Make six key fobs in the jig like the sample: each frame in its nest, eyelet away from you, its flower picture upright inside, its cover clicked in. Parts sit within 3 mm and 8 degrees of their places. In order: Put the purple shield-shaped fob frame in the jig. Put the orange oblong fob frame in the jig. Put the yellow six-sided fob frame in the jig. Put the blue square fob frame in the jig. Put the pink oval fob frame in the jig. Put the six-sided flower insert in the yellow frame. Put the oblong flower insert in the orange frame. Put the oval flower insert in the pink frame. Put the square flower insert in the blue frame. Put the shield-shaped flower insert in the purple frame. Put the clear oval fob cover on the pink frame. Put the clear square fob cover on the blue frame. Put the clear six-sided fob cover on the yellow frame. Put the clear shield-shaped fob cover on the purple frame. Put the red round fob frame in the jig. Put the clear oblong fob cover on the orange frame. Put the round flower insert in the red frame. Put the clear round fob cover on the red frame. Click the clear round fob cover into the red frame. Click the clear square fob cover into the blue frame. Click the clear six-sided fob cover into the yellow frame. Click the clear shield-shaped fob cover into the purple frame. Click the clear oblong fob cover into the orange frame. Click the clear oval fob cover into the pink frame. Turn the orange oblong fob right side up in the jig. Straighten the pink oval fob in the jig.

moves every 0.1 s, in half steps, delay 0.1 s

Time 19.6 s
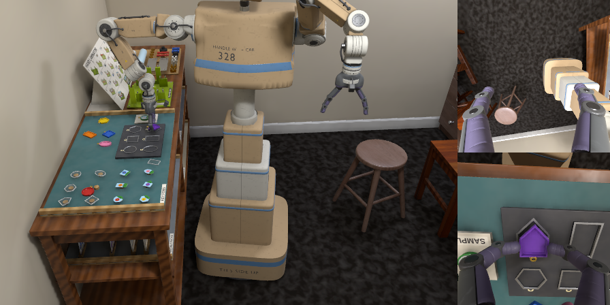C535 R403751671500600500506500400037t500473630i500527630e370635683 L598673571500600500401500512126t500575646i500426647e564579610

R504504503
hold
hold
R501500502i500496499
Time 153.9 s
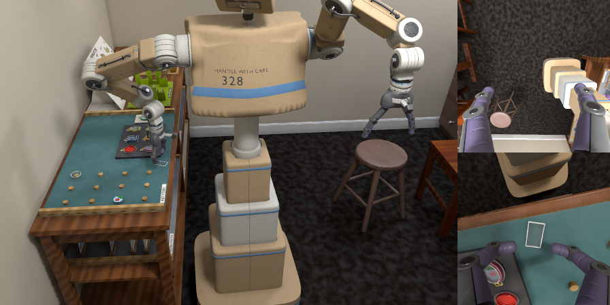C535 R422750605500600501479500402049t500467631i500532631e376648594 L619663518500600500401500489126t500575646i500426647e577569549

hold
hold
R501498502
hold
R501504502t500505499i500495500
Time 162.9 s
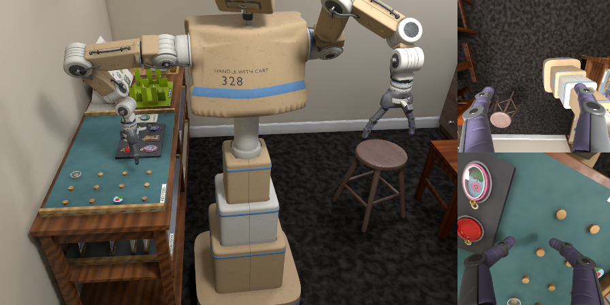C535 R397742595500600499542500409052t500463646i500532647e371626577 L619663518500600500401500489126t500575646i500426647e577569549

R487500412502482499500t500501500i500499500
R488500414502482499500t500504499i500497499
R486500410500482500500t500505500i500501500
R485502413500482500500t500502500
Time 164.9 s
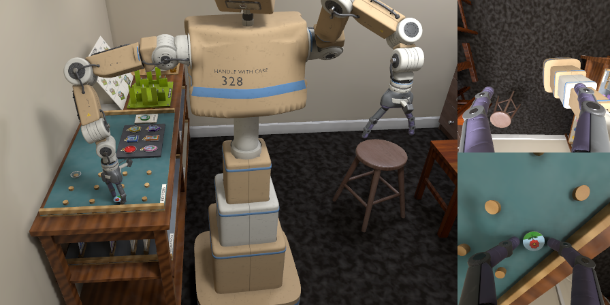C535 R389752546501600500568500427045t500469646i500530646e373635572 L619663518500600500401500489126t500575646i500426647e577569549

hold
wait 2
Rt500505500i500496500
hold
Rt500505500i500496500
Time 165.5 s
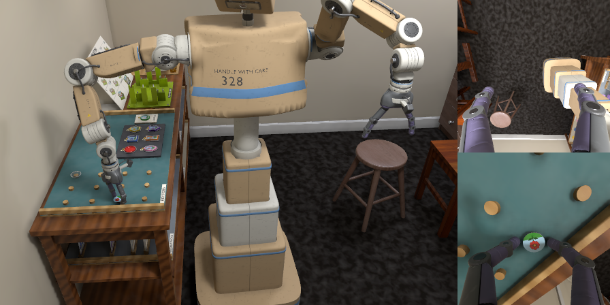C535 R389753546500600500568500427041t500471646i500529646e373636573 L619663518500600500401500489126t500575646i500426647e577569549

Rt500505500i500496500
Rt500505500i500496500
Rt500505500i500496500
Rt500500499i500499500
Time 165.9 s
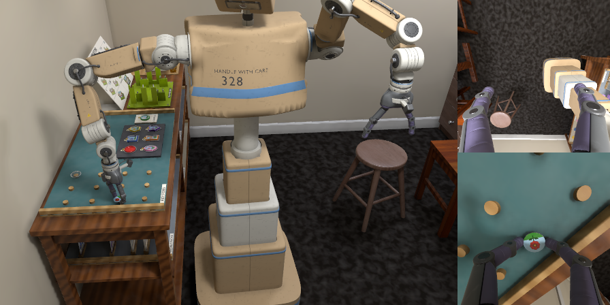C535 R389753546500600500568500427033t500476646i500526647e373636573 L619663518500600500401500489126t500575646i500426647e577569549

Rt500499500
R503488505
R502474512498504501500t500501500i500498499
R499464537499512503500
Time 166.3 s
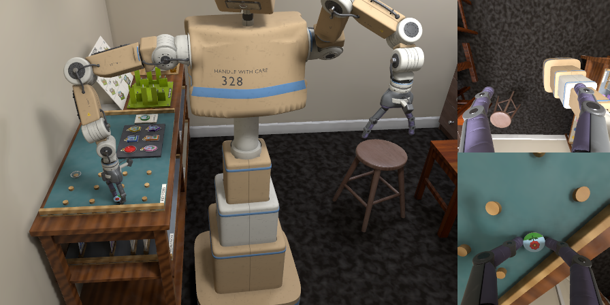C535 R389751547500600500568500427034t500475646i500526647e373635572 L619663518500600500401500489126t500575646i500426647e577569549

R496464568500524500500
R494470599500534500500i500499500
R495476623500542500500
R495482634499548498500
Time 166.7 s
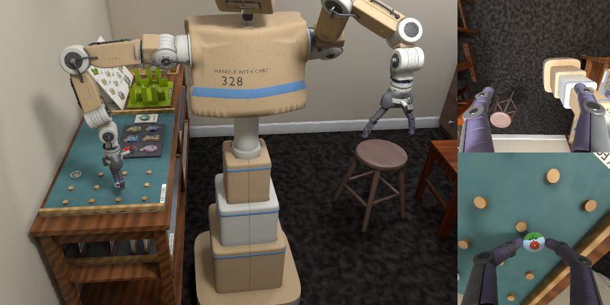C535 R388745563499600500553500415033t500475646i500525646e372622571 L619663518500600500401500489126t500575646i500426647e577569549

R492486638499550498500
R491488641500550500500
R491492641498550501500
R491496636498548501500
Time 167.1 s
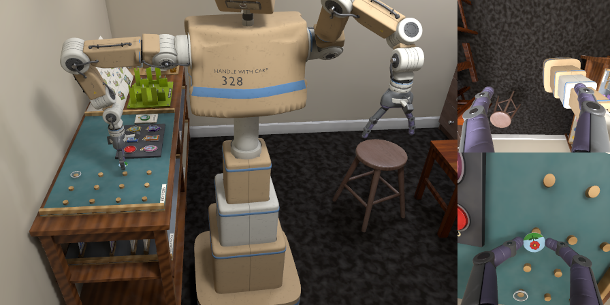C535 R386743592500600501519501402034t500475646i500526646e371620573 L619663518500600500401500489126t500575646i500426647e577569549

R494498628498546501500
R495500614498540501500
R496504599498534501500
R497510574498526501500
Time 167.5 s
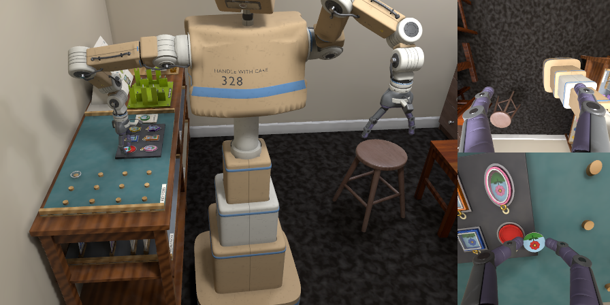C535 R384743618500600500487500401034t500475646i500526646e371631583 L619663518500600500401500489126t500575646i500426647e577569549

R499518548500516500500
R501516527500510500500
R502508508
R501500502
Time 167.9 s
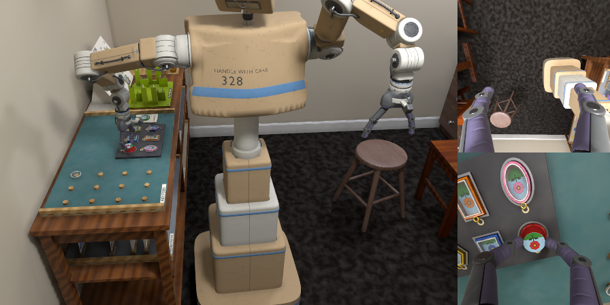C535 R384746627500600500475500403034t500475646i500526646e373637591 L619663518500600500401500489126t500575646i500426647e577569549

hold
hold
R504500503501490502500
R505502502501482502500
R505504502500486500500
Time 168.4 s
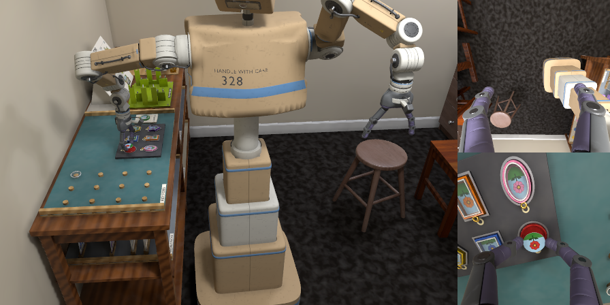C535 R384746627500600500478500402034t500475646i500526646e373638591 L619663518500600500401500489126t500575646i500426647e577569549

R502504504
hold
R501502502
hold
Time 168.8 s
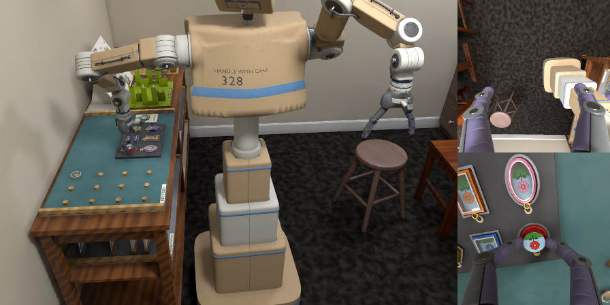C535 R384748627500600500484500401034t500475646i500526646e373638591 L619663518500600500401500489126t500575646i500426647e577569549

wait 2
Ri500499500
Rt500500501i500499500
Rt500498500i500502500
Rt500495500i500505500
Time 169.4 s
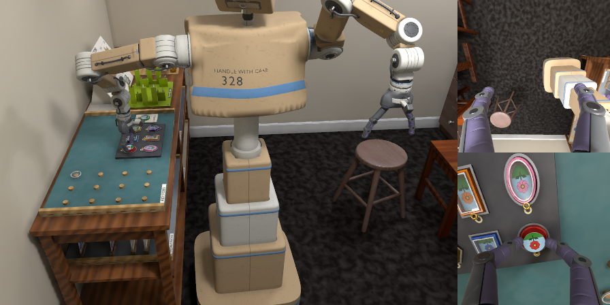C535 R384748627500600500484500401034t500475647i500526647e373639591 L619663518500600500401500489126t500575646i500426647e577569549

Rt500495499
Rt500495500i500503500
hold
Rt500499500
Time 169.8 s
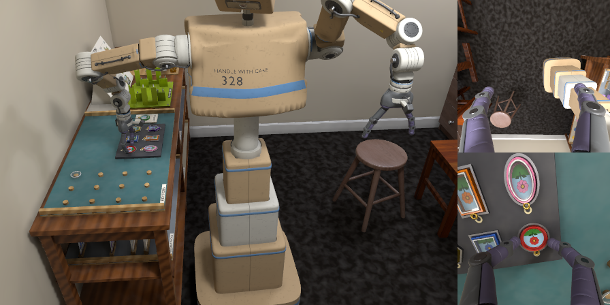C535 R384748627500600500484500401044t500469646i500530647e373639591 L619663518500600500401500489126t500575646i500426647e577569549

R504492503
R504482503
R501476502
R501476502
R501482502
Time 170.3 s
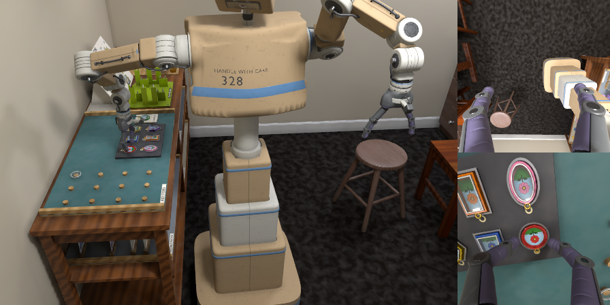C535 R384745627500600500484500401044t500469646i500530647e372637591 L619663518500600500401500489126t500575646i500426647e577569549

hold
hold
hold
hold
R496480497t500497500i500503500
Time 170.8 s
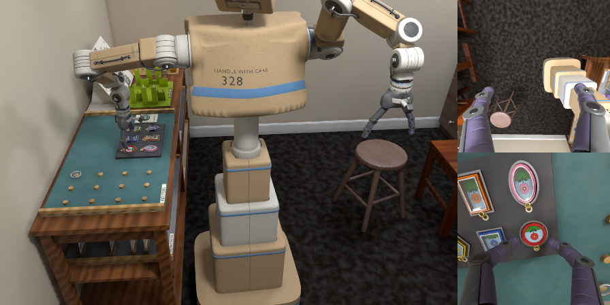C535 R384743627500600500484500401044t500469646i500530647e372636590 L619663518500600500401500489126t500575646i500426647e577569549

R487466489500498500500
R465468469
R442476447500496500500
R421488429500496500500
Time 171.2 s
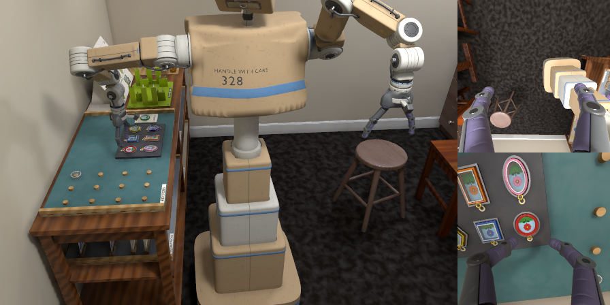C535 R379738622500600500485500401049t500466646i500532647e371631586 L619663518500600500401500489126t500575646i500426647e577569549

R408498417500494500500
R403504411498494501500
R402508410498494501500
R405512415500496500500
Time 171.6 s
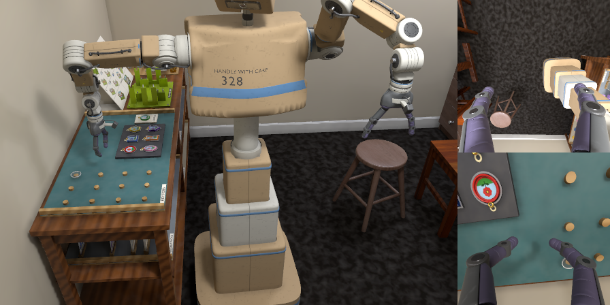C535 R359738604500600500489500401050t500466646i500533647e371623576 L619663518500600500401500489126t500575646i500426647e577569549

R412516420500496500500
R425518431500496500500
R440520448501496502500
R462524466
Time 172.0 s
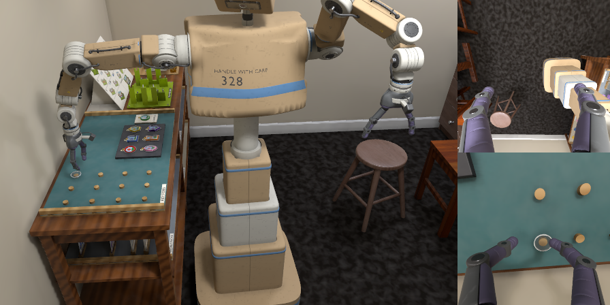C535 R341743588501600500492500400050t500466646i500533647e371624575 L619663518500600500401500489126t500575646i500426647e577569549

R482524483
R494516494
hold
hold
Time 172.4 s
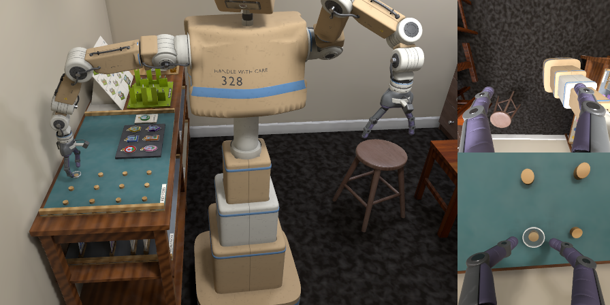C535 R337747584500600500493500400050t500466646i500533647e371630578 L619663518500600500401500489126t500575646i500426647e577569549

hold
R501512502
R501524502498500501500
R502520504
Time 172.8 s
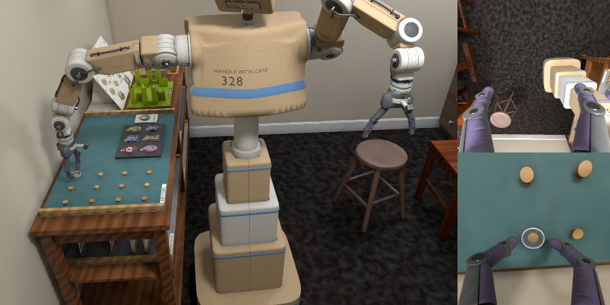C535 R337749584500600500493500400050t500466646i500533647e371631578 L619663518500600500401500489126t500575646i500426647e577569549

R502510504
R502502504
hold
hold
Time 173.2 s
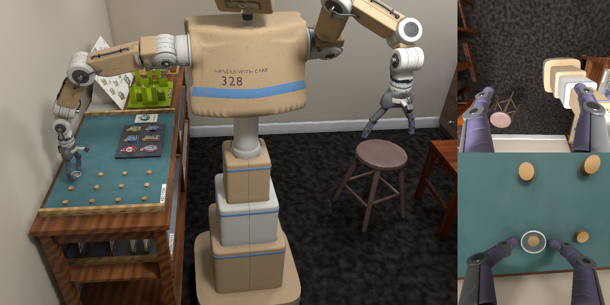C535 R337752584500600500493500400050t500466646i500533647e372635580 L619663518500600500401500489126t500575646i500426647e577569549

Rt500505500i500495500
hold
Rt500505500i500495500
Rt500505500i500495500
Rt500505500i500495500
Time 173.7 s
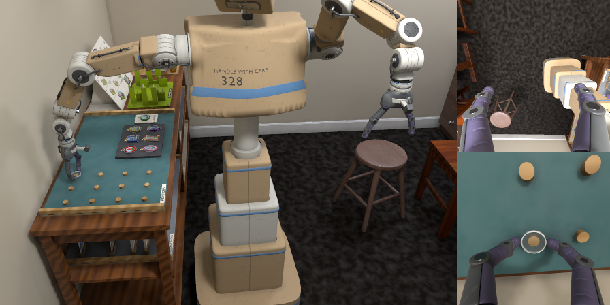C535 R337752584500600500493500400041t500471646i500529647e372635580 L619663518500600500401500489126t500575646i500426647e577569549

Rt500501500i500499500
R503494501t500501499i500497499
R507480505
R515466515t500503499i500496499
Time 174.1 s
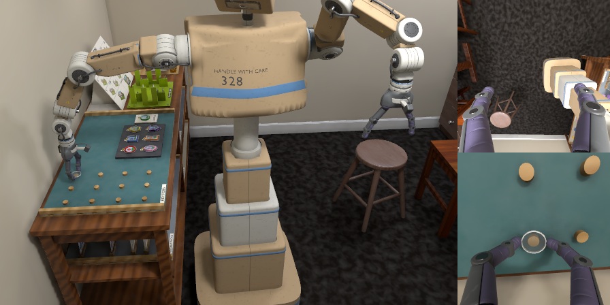C535 R337751584500600500493499400039t500472646i500527647e372635580 L619663518500600500401500489126t500575646i500426647e577569549

R534462534
R558464553
R580472573
R594480588499500498500
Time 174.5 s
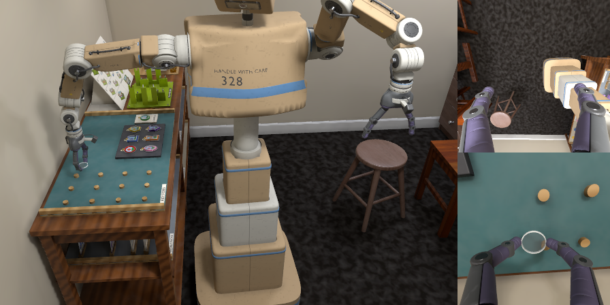C535 R346744592499600500493500400038t500473646i500527647e371627577 L619663518500600500401500489126t500575646i500426647e577569549

R598486590
R599490592
R594496588
R593500584
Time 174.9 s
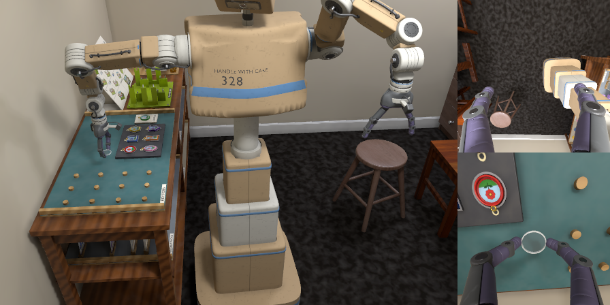C535 R367742611500600500493500400038t500473646i500527647e371627579 L619663518500600500401500489126t500575646i500426647e577569549

R580504573
R565508558
R545516542
R527520524
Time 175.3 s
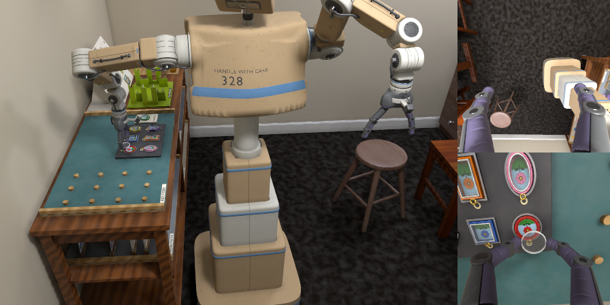C535 R382744625500600500493500400038t500473646i500527647e372634588 L619663518500600500401500489126t500575646i500426647e577569549

R513514511
hold
hold
hold
R503502501
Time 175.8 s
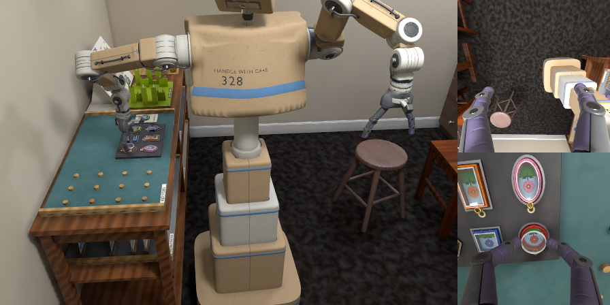C535 R384747627500600499493499400038t500473646i500527647e373637592 L619663518500600500401500489126t500575646i500426647e577569549

R503506501
R501506502
R501502502
R501500502
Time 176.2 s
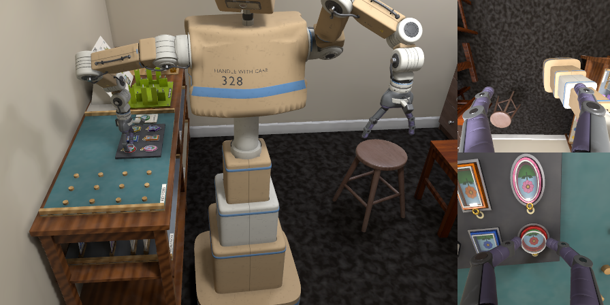C535 R384748627500600499493499400038t500473646i500527647e373638592 L619663518500600500401500489126t500575646i500426647e577569549

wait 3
Rt500501500i500498500
Rt500501500i500499500
Rt500498500i500502500
Rt500496500i500504500
hold
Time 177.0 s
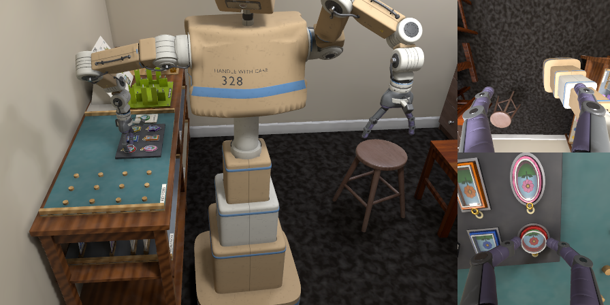C535 R384748627500600500493500400040t500471646i500528647e373638592 L619663518500600500401500489126t500575646i500426647e577569549

hold
hold
hold
R503490501
R503478501
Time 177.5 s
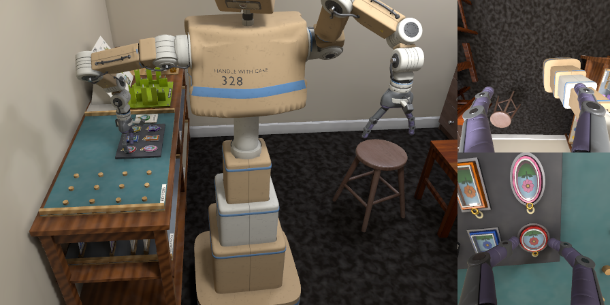C535 R384748627500600499493499400046t500468646i500531647e373638592 L619663518500600500401500489126t500575646i500426647e577569549

R501478502
R502488504
R501494502500500500500
hold
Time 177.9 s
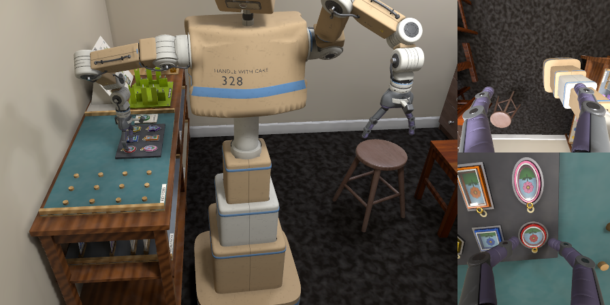C535 R384745627500600500493500400046t500468646i500531647e372636591 L619663518500600500401500489126t500575646i500426647e577569549

R501498502
hold
hold
R504498503
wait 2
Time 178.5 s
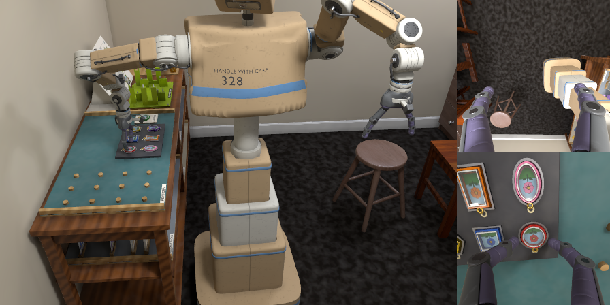C535 R385745627500600500493500400046t500468646i500531647e372636591 L619663518500600500401500489126t500575646i500426647e577569549

R501498502
hold
Rt500506500i500494500
R501498502500496500500t500512500i500488500
R501500502500494500500t500512500i500488500
R501500502500492500500t500512500i500487500
R502500504500490500500t500503500i500497499
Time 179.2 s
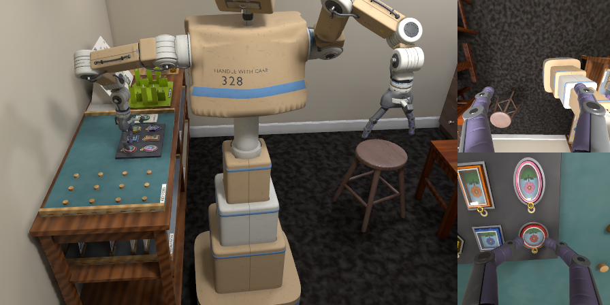C535 R384745627500600500495500400028t500478646i500523647e372637591 L619663518500600500401500489126t500575646i500426647e577569549

R502498504500488500500t500510496i500484494
R501498502500490500500t500505500i500495500
R500500500500492500500t500504501i500497501
R501500502500494500500t500500502i500501503
